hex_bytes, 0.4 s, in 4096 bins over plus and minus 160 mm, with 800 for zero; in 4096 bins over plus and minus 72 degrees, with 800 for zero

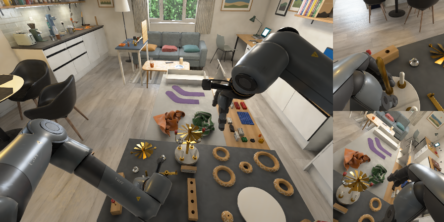R 175 307 378, 0 100 0, 17 0 98, 96, tips 17 -13 122, 29 106 123, 6 107 125, -18 107 121. L -85 674 328, 22 88 41, 97 -21 -7, 17, tips 16 -29 123, 25 -60 124, 6 -64 124, -13 -42 57. Base. Camera 792, 0 62 79, 100 0 0

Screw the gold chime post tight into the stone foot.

8008008008008008000008008008008008008008008008008008008007F181E802A068FF3ABBD08027ED80080080080080080D80180280E848800800800
